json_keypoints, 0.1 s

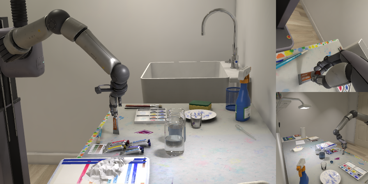R 495 -198 846, 0 0 -100, -34 94 0, 7, tips 14 28 105, 21 46 105, 6 49 105, -8 36 48. Camera 780 -1536 1265, -14 96 -24, 99 13 -4
{"arm": {"points": [494.5, -198.2, 966.2, 499.4, -211.0, 846.2, 490.1, -185.5, 846.2], "thumb": [13.5, 27.8, 105.2], "index": [20.8, 46.3, 105.2], "middle": [5.6, 48.8, 105.5], "ring": [-8.3, 35.7, 48.4]}}

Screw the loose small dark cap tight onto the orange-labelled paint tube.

{"arm": {"points": [494.8, -198.3, 965.5, 498.2, -207.7, 845.5, 491.4, -188.9, 845.5], "thumb": [12.9, 38.5, 102.3], "index": [19.8, 42.9, 104.0], "middle": [5.1, 44.4, 103.6], "ring": [-8.2, 35.8, 48.5]}}
